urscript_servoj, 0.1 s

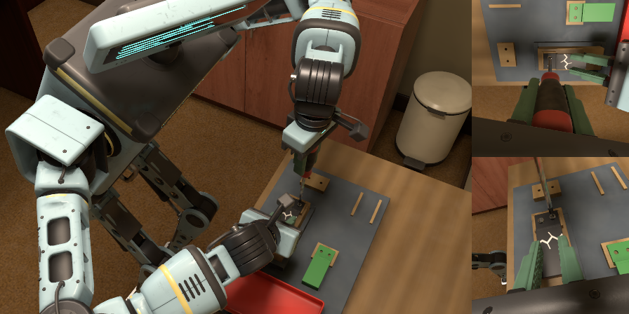R joints 112 55 -81 117 -65 48 -39, 465 -87 931, 2 79 -61, 100 -1 1, 20. L joints 151 6 -95 81 -60 93 61, 473 -32 1061, 0 0 -100, -23 -97 0, 29. Torso joints 341. Base. Camera 652 -632 1821, -31 56 -77, 88 48 0
servoj([1.9479, 0.9571, -1.4058, 2.0408, -1.1408, 0.8461, -0.6739]) # right
rq_move(208) # right
servoj([2.6433, 0.1010, -1.6574, 1.4080, -1.0518, 1.6273, 1.0644]) # left
rq_move(188) # left
set_torso([0.341])
set_base([0.000, 0.000, 0.0000])

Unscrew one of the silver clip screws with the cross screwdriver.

servoj([1.9464, 0.9555, -1.4100, 2.0389, -1.1456, 0.8475, -0.6734]) # right
servoj([2.5856, 0.1045, -1.5787, 1.4104, -1.1184, 1.6824, 0.5705]) # left
rq_move(255) # left
